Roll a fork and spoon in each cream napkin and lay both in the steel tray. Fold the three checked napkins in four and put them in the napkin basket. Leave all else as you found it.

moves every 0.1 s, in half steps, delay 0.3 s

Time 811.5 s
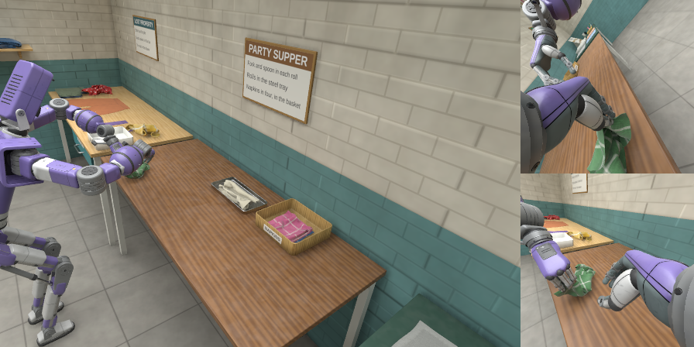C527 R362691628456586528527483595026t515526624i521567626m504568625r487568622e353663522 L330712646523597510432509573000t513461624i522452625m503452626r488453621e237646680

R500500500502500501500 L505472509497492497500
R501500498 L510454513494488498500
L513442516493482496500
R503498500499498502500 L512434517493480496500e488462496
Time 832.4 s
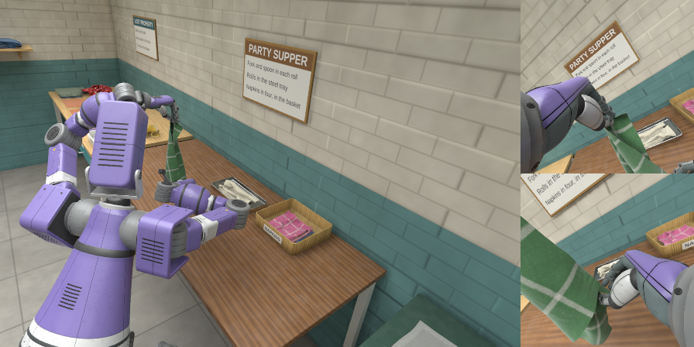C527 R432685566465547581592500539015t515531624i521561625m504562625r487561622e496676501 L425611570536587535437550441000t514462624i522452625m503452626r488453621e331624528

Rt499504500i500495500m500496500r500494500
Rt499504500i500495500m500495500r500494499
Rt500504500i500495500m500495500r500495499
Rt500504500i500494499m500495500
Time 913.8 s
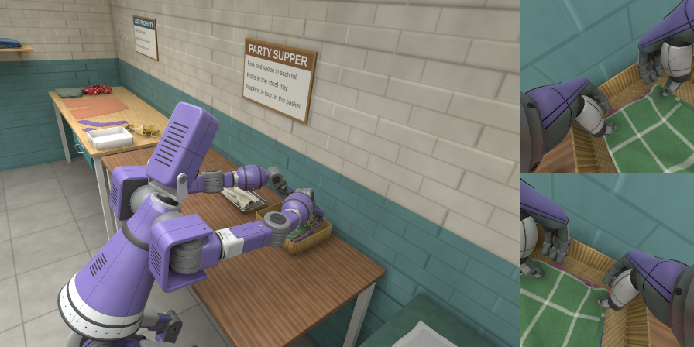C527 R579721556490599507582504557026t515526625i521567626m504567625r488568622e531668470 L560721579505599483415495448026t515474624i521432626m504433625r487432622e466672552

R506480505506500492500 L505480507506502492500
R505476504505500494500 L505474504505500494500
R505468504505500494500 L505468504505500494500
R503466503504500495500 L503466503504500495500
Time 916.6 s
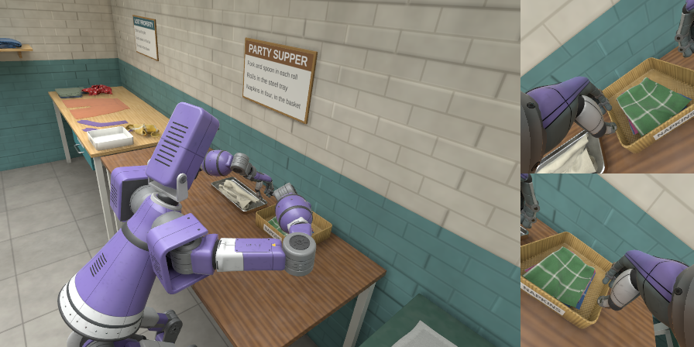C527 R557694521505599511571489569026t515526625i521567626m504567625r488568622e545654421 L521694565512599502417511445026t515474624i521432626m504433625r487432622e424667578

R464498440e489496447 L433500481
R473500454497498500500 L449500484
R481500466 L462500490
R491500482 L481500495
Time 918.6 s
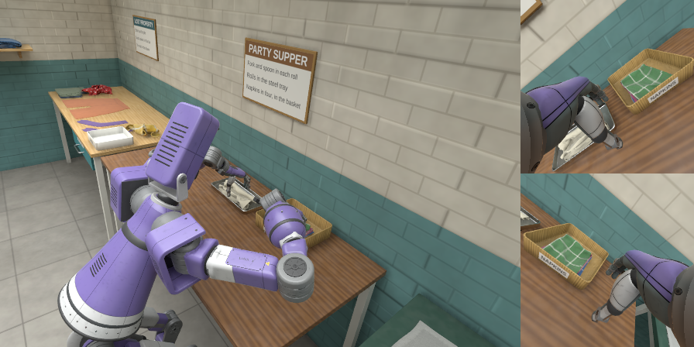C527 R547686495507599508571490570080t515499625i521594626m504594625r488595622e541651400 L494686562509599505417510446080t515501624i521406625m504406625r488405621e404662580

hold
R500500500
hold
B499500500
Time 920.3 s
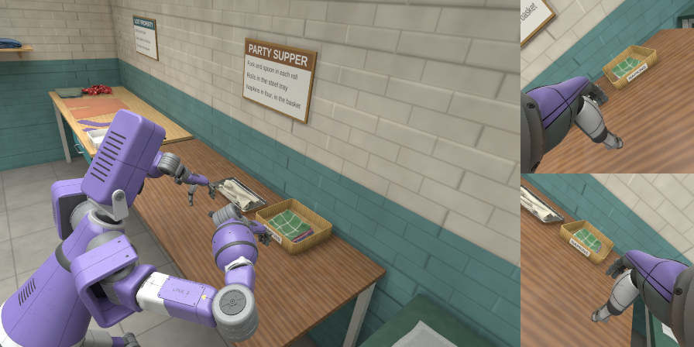C527 R509684464507599508571489570080t515499625i521594626m504594625r488595622e502651369 L454684532509599505417510446080t515501624i521406625m504406625r488405621e365661549

hold
hold
hold
hold
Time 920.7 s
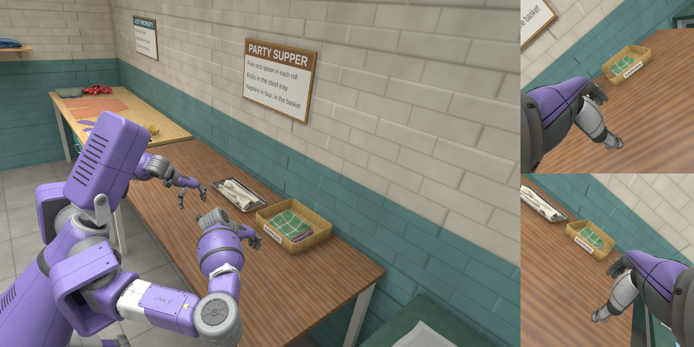C527 R505684460507599508571490570080t515499625i521594626m504594625r488595622e498651365 L450684528509599505417510446080t515501624i521406625m504406625r488405621e361661546

hold
hold
hold
hold
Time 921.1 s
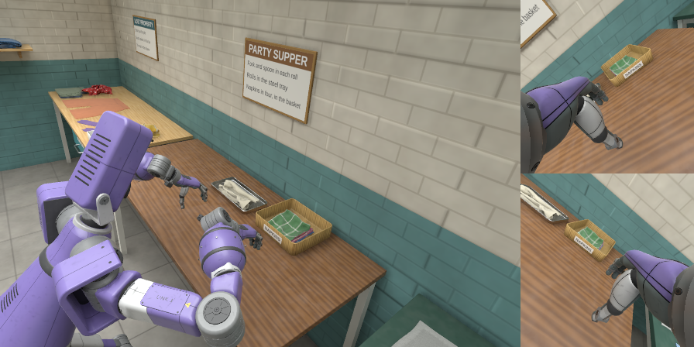C527 R505684461507599508571490570080t515499625i521594626m504594625r488595622e498651366 L451684529509599505417510446080t515501624i521406625m504406625r488405621e361661546

hold
hold
hold
hold
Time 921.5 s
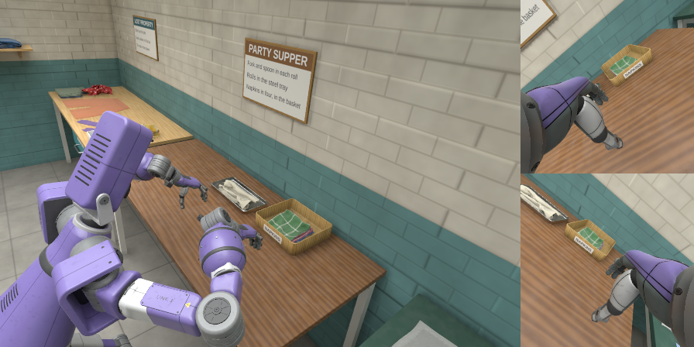C527 R505684461507599507571490570080t515499625i521594626m504594625r488595622e498651366 L451684529509599505417510446080t515501624i521406625m504406625r488405621e361661546

hold
hold
hold
hold
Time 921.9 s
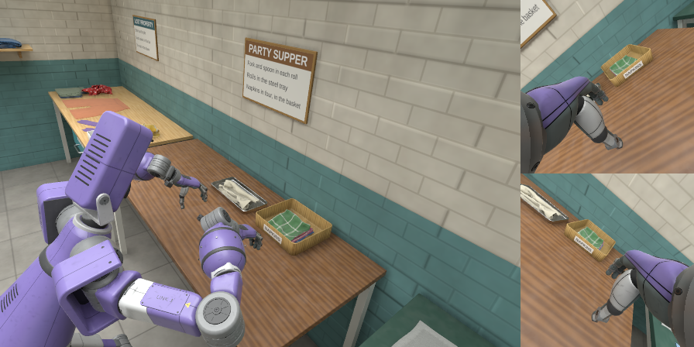C527 R505684461507599507571490570080t515499625i521594626m504594625r488595622e498651366 L451684529509599505417510446080t515501624i521406625m504406625r488405621e361661546

done
